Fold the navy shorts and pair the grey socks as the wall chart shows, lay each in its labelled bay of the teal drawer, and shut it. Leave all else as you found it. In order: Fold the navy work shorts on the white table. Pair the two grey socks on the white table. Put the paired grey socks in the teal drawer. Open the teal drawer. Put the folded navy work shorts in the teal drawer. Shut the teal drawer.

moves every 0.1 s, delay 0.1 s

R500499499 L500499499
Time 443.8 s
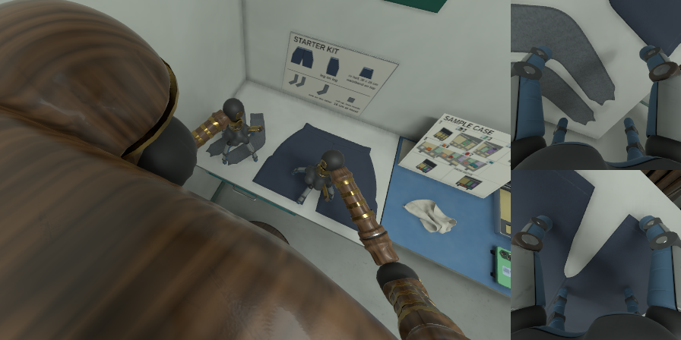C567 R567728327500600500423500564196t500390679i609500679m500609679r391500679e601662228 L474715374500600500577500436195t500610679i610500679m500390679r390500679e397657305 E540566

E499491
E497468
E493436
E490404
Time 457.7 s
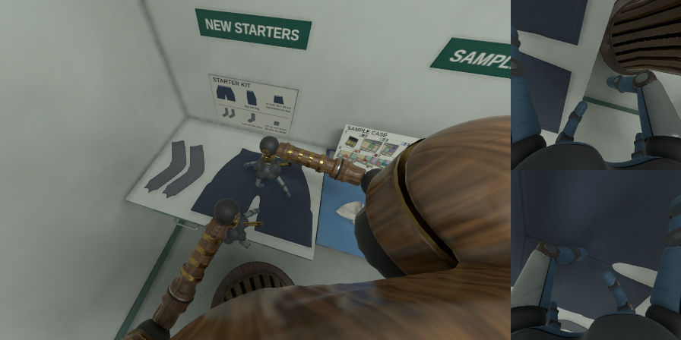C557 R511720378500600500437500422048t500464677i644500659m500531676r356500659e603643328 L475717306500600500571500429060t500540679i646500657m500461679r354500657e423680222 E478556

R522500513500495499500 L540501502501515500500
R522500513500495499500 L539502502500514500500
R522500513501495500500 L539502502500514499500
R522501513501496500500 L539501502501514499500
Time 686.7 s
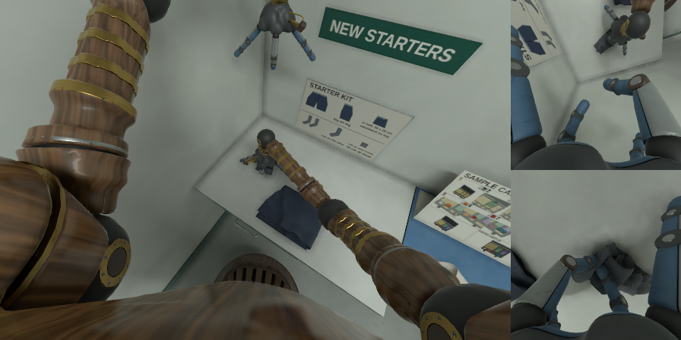C559 R509732393502600506535494594004t500488680i642500661m500512680r355500658e562658299 L514603439500600500490500401046t500532679i646500657m500467679r354500658e444530360 E510558

Rt500506497m500493497
R500502498t500518489i501500499m500477486r505500504
R500501498t500527481i497500502m500463473r507500506
R500501498t500532476i494500505m500457465r508500506
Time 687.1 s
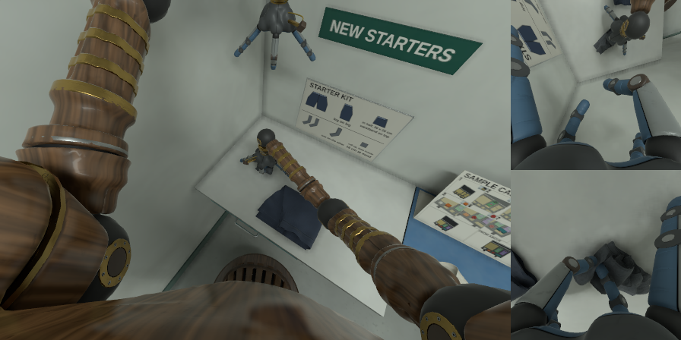C559 R509732393502600505535494594002t500490680i641500662m500511679r357500660e562658300 L514603439500600500490500401046t500532679i646500657m500467679r354500658e444530360 E510558

Ri494500505r508500506
Ri495500503r508500506
Ri496500503r508500505
Ri496500503r508500505
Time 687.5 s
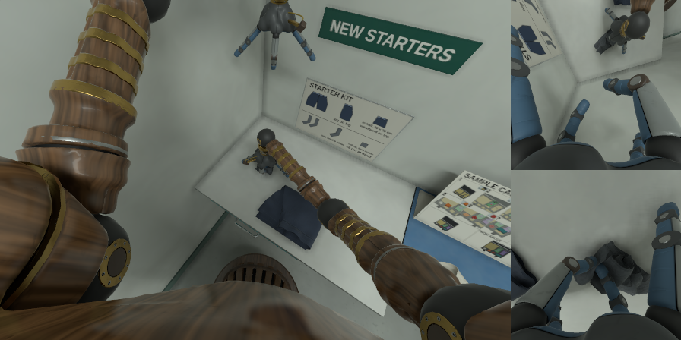C559 R509731393502600505535495594001t500490680i632500669m500511679r367500667e562658300 L514603439500600500489500401046t500532679i646500657m500467679r354500658e444530360 E510558

Ri495500503r508500505
R500500497i498500501r508500505
R499499494500499500500r509500505
R498498492500498500500i497500501r508500504
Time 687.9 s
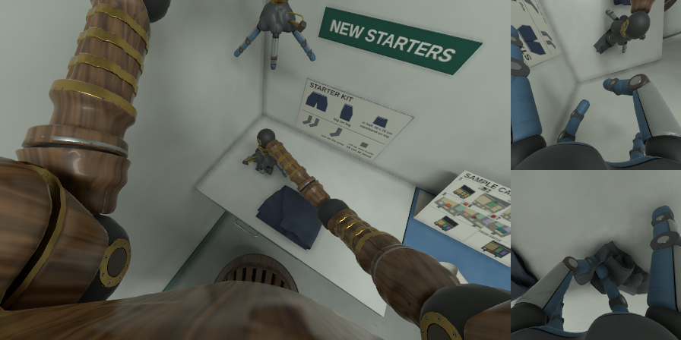C559 R509731392502600505535495594001t500490680i628500672m500511679r377500673e562658299 L514603439500600500490500401046t500532679i646500657m500467679r354500658e444529360 E510558

R497496490i496500502r506500503
R497495487499498500500i495500503
R497495485499498500500i494500503r502500501
R496495485499498501500
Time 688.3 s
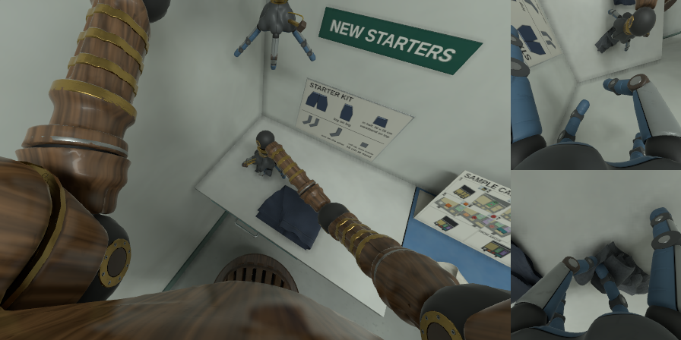C559 R508730388502600505532495595001t500490680i624500674m500511679r384500677e563660297 L514603439500600500490500401046t500532679i646500657m500467679r354500658e444529359 E510558

R495495484
R496495484499499500500i497500501
R496496484498498500500i497500501
R496496484i497500501
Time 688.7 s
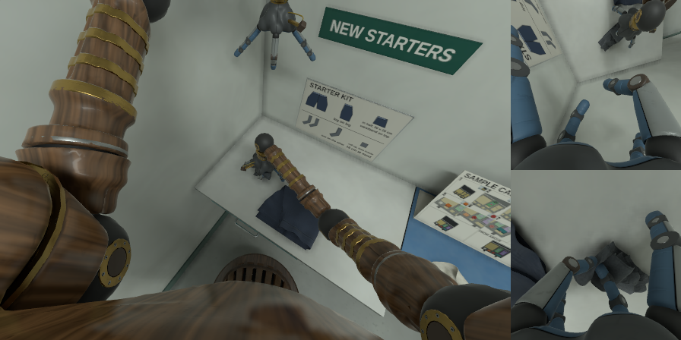C559 R505728381501600503530496595001t500490680i618500676m500511679r384500677e563663292 L514603439500600500490500401046t500532679i646500657m500467679r354500658e444529360 E510558

R496496484498499501500
R497498485
R497498488498499500500
R498498491
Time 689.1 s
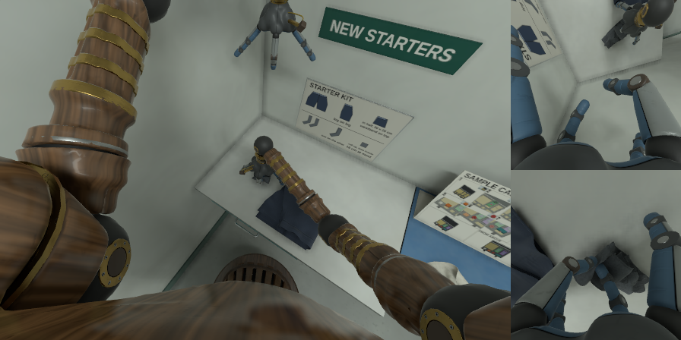C559 R504727376500600501529499596001t500490680i616500677m500511679r384500677e563665288 L514603439500600500490500401046t500532679i646500657m500467679r354500658e444530360 E510558

R499499493
R499500495
R500499497
hold
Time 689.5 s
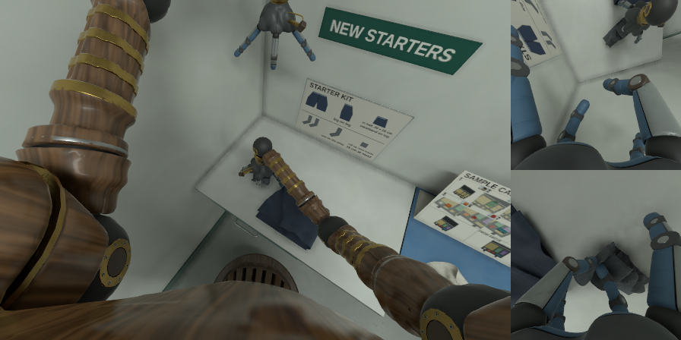C559 R503727373500600500528500596001t500490680i616500677m500511679r384500677e562666287 L514603439500600500490500401046t500532679i646500657m500467679r354500658e444530360 E510558

hold
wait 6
R500497499499499501500
R500494500498499501500
R501491501497499501500
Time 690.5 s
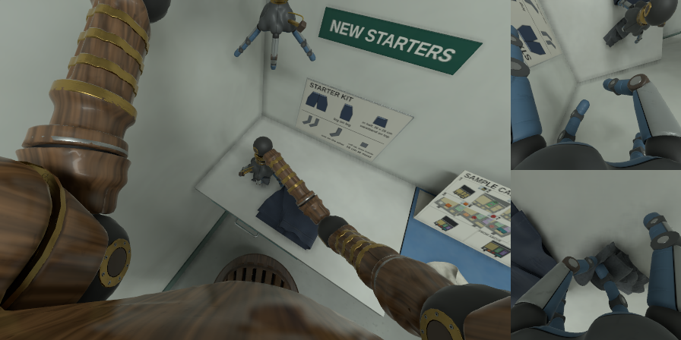C559 R503726373500600499527501596001t500490680i616500677m500511679r384500677e563666287 L514603439500600500490500401046t500532679i646500657m500467679r354500658e444530360 E510558

R502489502497499501500
R502487504496499501500
R502487505495498502500
R503489507494498502500
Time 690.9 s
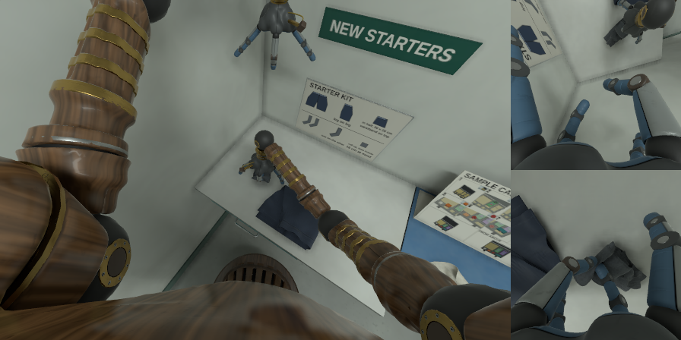C559 R503721374498600493525507596001t500490680i616500677m500511679r384500677e563663291 L514603439500600500490500401046t500532679i646500657m500467679r354500658e444530360 E510558

R503491508494498502500
R503492509494498501500
R503493511494498501500e500481525
R504493513494497502500
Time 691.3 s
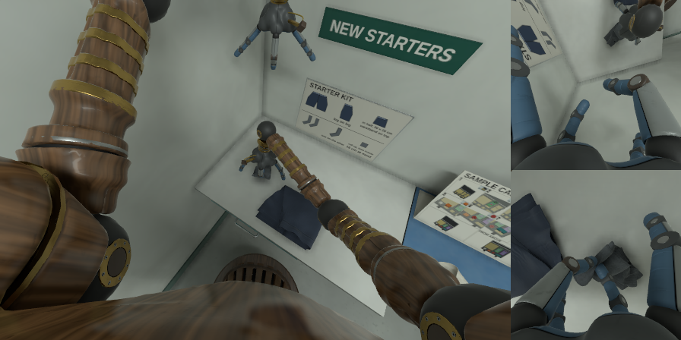C559 R504718377496599485522515596001t500490680i616500677m500510679r384500677e562658299 L514603439500600500490500401046t500532679i646500657m500467679r354500658e444529360 E510558

R504495514495497502500
R504496514495498501500
R504498514495498501500
R504499515497497501500
